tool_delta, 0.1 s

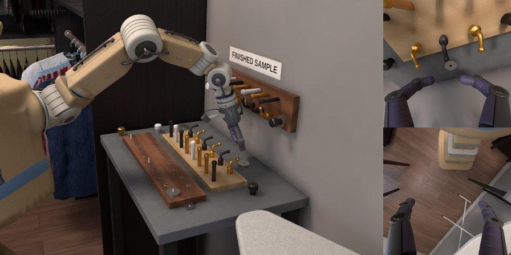R -360 318 514, 0 100 0, 59 0 81, 126, tips 0 -74 146, 0 74 147. L 154 491 1102, 30 95 4, -15 0 99, 44, tips 0 30 130, 0 -30 131. Base. Camera 1423, 0 36 93, 100 -1 0

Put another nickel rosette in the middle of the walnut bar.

R500500500 L488511532497492492500t500501500i500500500 B500500500
